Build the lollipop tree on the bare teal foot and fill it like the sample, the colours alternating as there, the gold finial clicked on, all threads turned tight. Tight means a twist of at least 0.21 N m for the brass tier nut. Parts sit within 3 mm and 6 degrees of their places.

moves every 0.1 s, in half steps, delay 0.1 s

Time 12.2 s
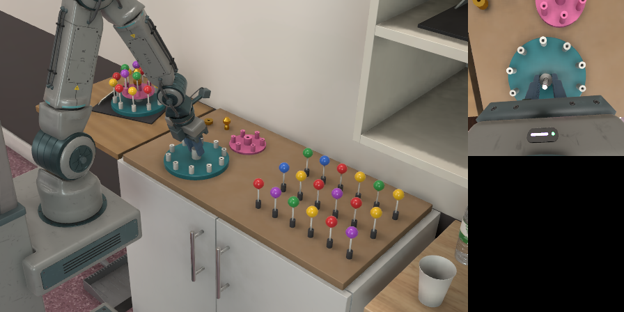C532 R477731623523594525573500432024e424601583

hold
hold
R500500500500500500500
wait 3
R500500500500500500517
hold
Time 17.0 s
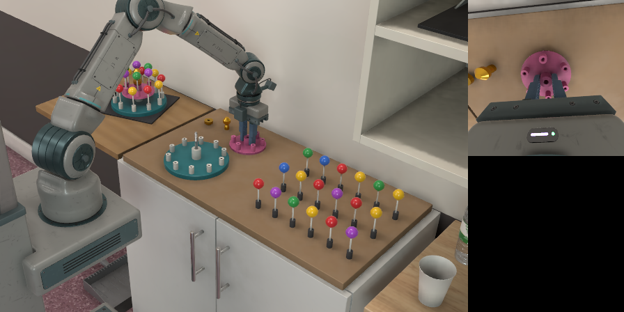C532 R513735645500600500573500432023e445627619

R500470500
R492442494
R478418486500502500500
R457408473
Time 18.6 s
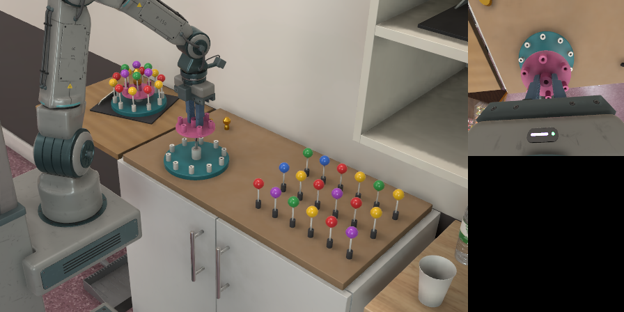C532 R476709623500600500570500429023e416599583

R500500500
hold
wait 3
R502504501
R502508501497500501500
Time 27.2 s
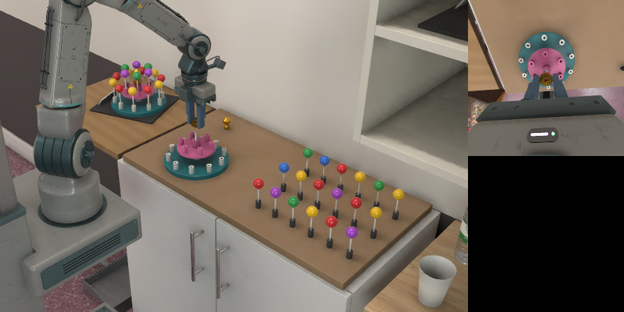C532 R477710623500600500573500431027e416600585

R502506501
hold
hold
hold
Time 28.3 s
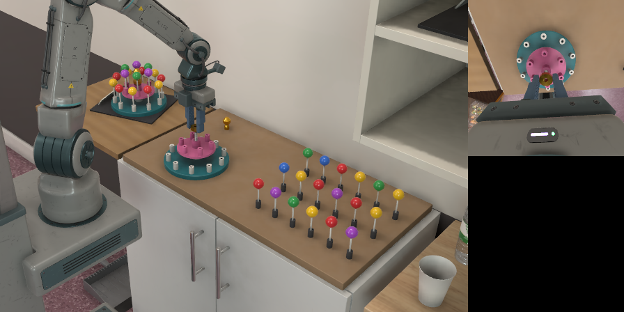C532 R476712623500600500573500432027e417600586

R500514500
R500520500
R500524500
R500522500
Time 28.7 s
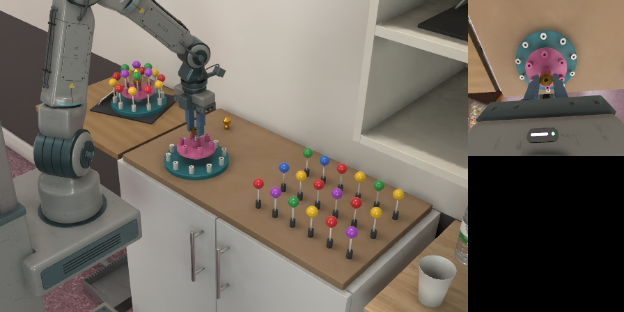C532 R476715622500600500573500431027e417601588

R500514500500506500500
R500508500500542500500
R500502500500582500500
R499502502500606500500e484506526
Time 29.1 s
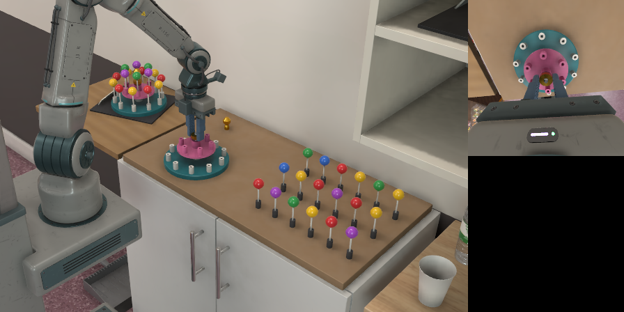C532 R476718622500600500566500425027e418602591

R499502502500612500500
R499502502500612500500
R499502502502612501500
R499502502500612500500
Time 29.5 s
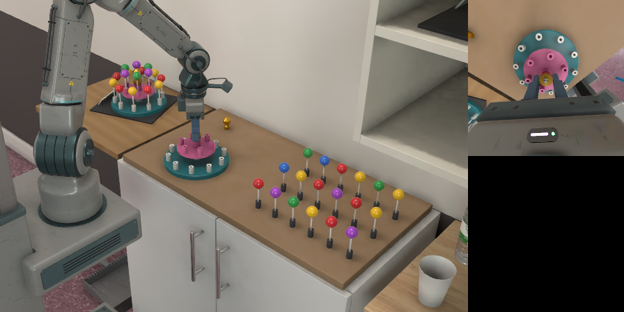C532 R476718622500600500497500400027e415603595

R499502502500612500500e479514534
R499502502502612501500
R500502500502610501500
R500502500500610500500
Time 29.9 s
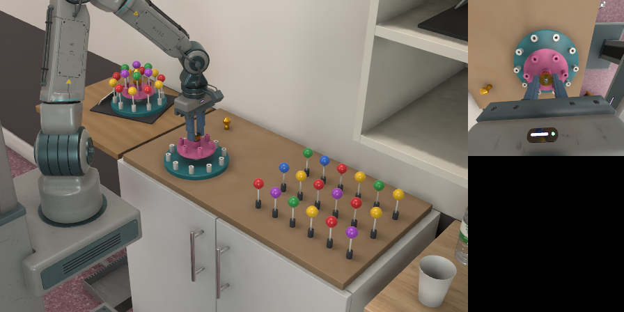C532 R476718623500600500429500430027e411605601

R500502500500612500500e472524551
R500502500500612500500
R500502500500612500500
R500502500500612500500
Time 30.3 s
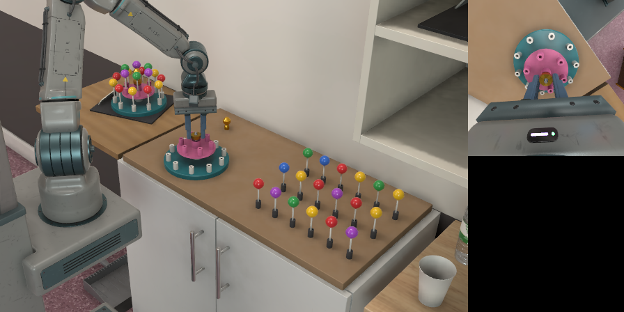C532 R476718623500600500400500499027e406609610

R500502500500612500500
R500502500500612500500
R500502500500604500500
R500502500500568500500
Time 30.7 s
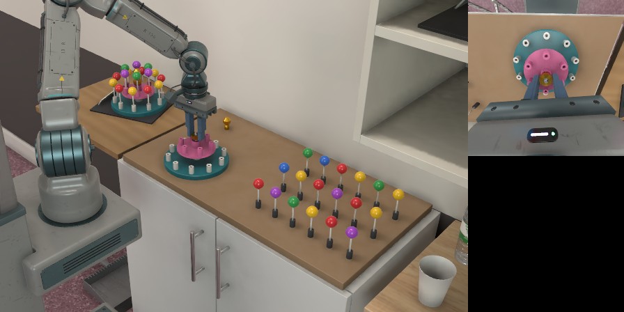C532 R477718623500600500434500575027e399618622

R500502500500530500500
hold
hold
R500502500500500500510
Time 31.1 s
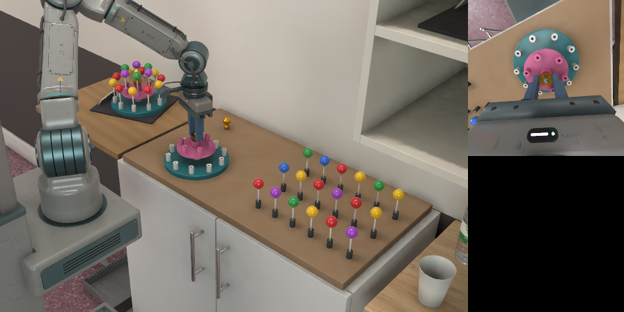C532 R477718623500600500452500587027e398620624

R498500499500492500509
R498500499500454500500
R500500500500412500500
R501500498500386500500
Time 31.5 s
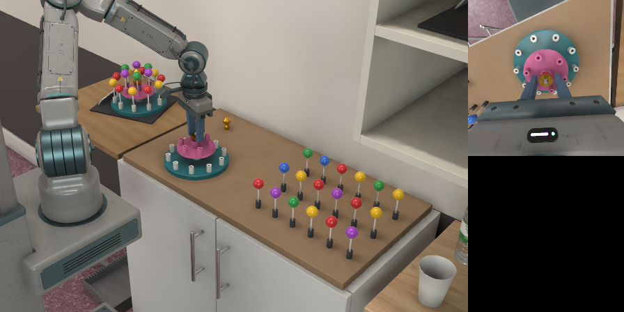C532 R476719623500600500442500582036e399618623

R500498500500382500500
R500498500500382500500e529466447
R500498500500382500500
R500500500500382500500
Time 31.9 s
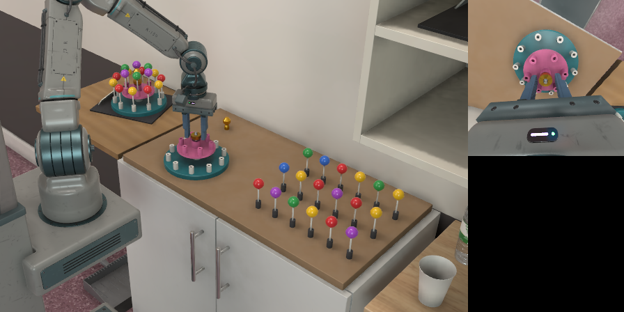C532 R476719622500600500401500515036e405610611

R500500500500382500500
R500500500500382500500
R500500500500382500500
R500498500500382500500
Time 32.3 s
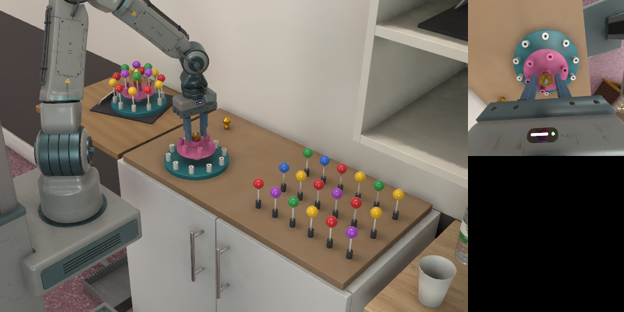C532 R476719623500600500422500438036e411605602

R500500500500382500500
R500500500500382500500
R500500500500382500500e514496482
R500498500500382500500
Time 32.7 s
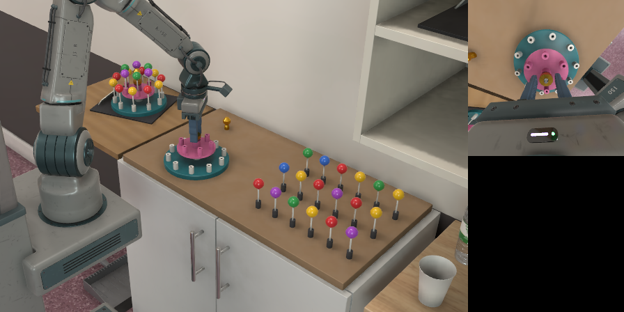C532 R476719623500600500492500400036e416603595

R500500500498382499500
R500500500500382500500
R500500500500382500500
R500500500500382500500
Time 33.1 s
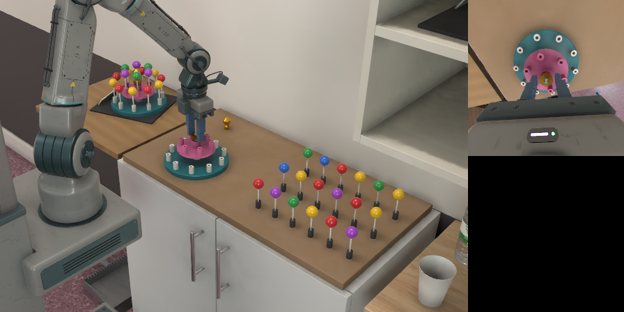C532 R476719623500600500575500434036e419602590

R500500500500380500500
R500500500500380500500
R500500500500382500500
R500500500500382500500
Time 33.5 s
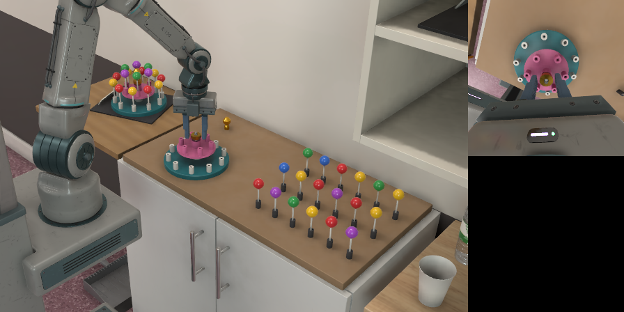C532 R476719623499600500600501500036e421601588

R500500500500382500500
R501500498501382498500e503498493
R500500500501382498500
R499500502500380500500
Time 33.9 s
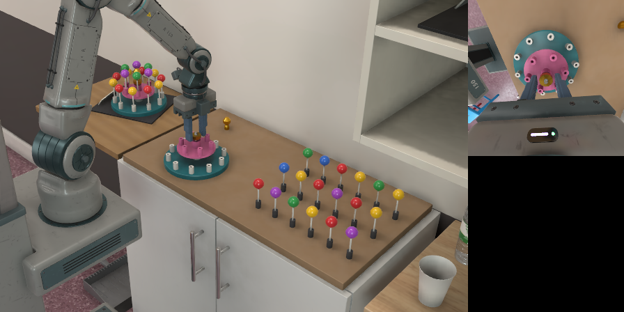C532 R476719622500600500568500573036e423601585

R500500500500388500500
R501500498500428500500
R500500500500470500500
hold
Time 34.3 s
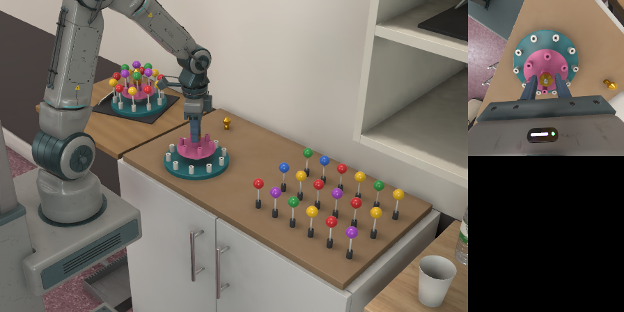C532 R476719622500600500504500600036e424601584

hold
hold
R501498498500500500482
hold
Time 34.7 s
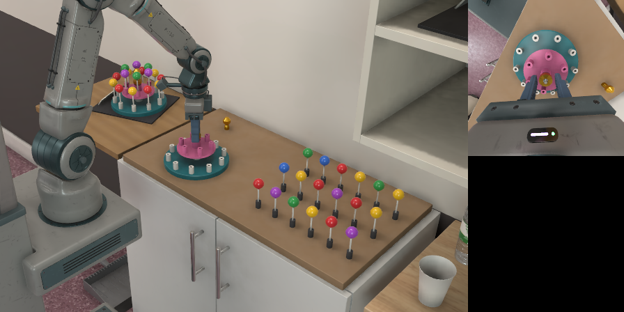C532 R476719623500600500501500600036e424601584

hold
hold
R500500500500526500500
R500500500500568500500
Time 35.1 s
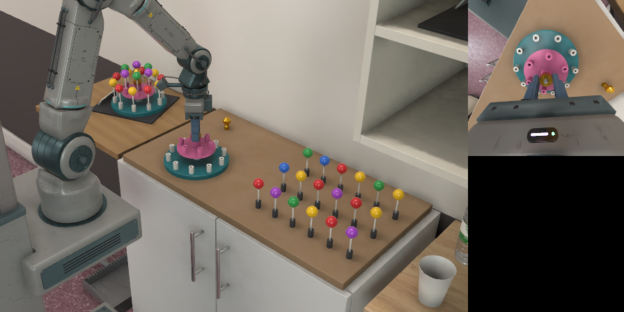C532 R476719622499600500502500600027e424601584

R500500500500604500500
R500500500500616500500
R500500500500618500500
R500500500500618500500
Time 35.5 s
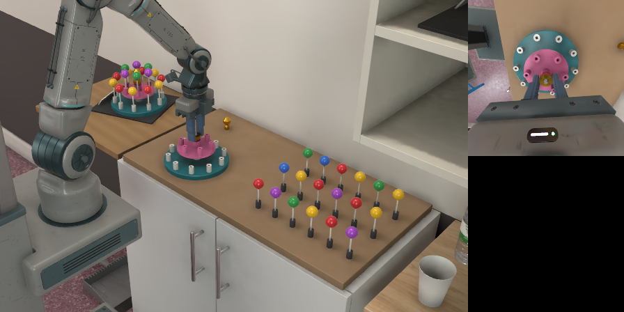C532 R476719623500600500565500576027e423601585

R500498500500620500500e487502516
R500498500500620500500
R500498500500618500500
R500498500500618500500
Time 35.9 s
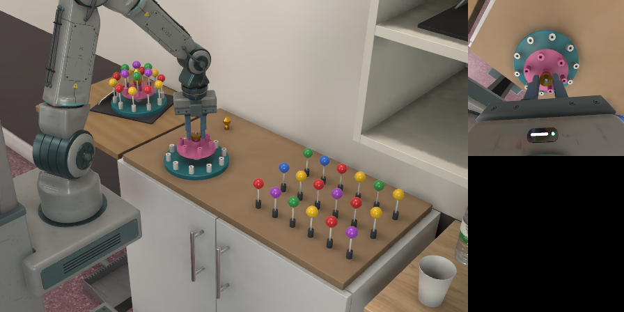C532 R476719623500600500600500493027e421601589

R500498500500602500500
R500498500500574500500
R500498500500550500500
R500498500500540500500
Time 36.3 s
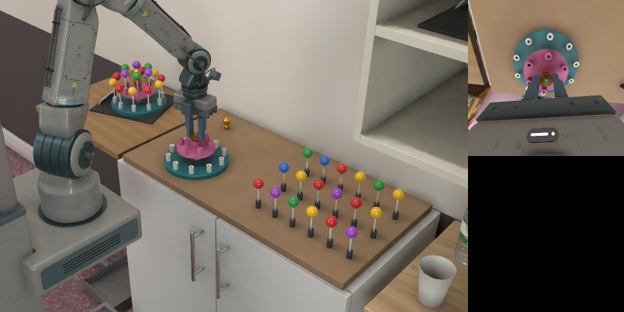C532 R476719623500600500583500444027e419602590

R500498500500540500500
R500498500500540500500
R500498500500554500500
R500498500500584500500e487504516
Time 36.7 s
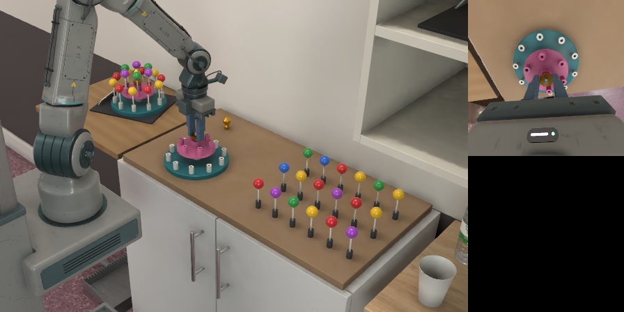C532 R477719623500600500559500419027e418602591

R500498500500608500500
R500498500500618500500
R500498500500618500500
R500498500500618500500e479508528
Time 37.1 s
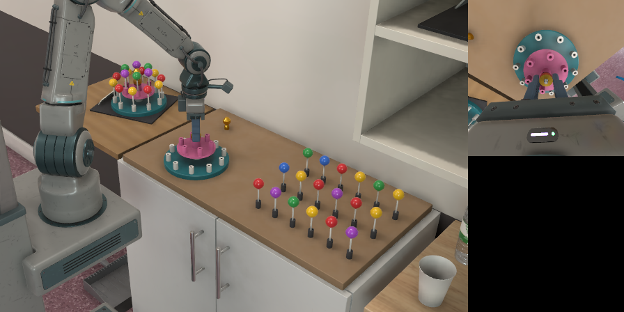C532 R477719622500600500495500400027e416603595

R500498500500618500500
R500498500500618500500
R500498500500602500500
R500498500500574500500
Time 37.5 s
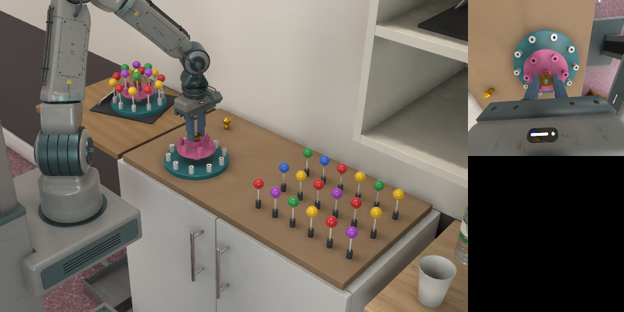C532 R477719622500600500424499435027e412605601

R500498500500550500500
R500498500500540500500e486508518
R499498502500538500500
R499498502500538500500
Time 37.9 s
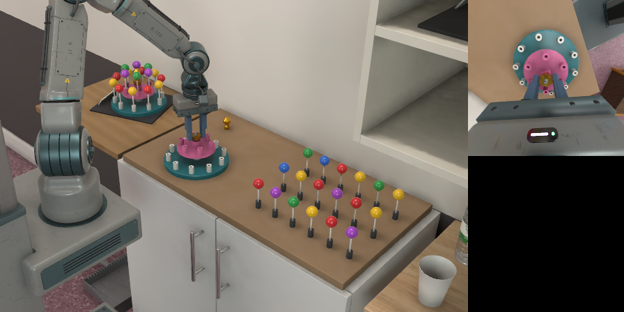C532 R476719622500600500406499466027e409606605

R500498500500556500500
R500498500500584500500
R500498500500608500500
R500498500500616500500
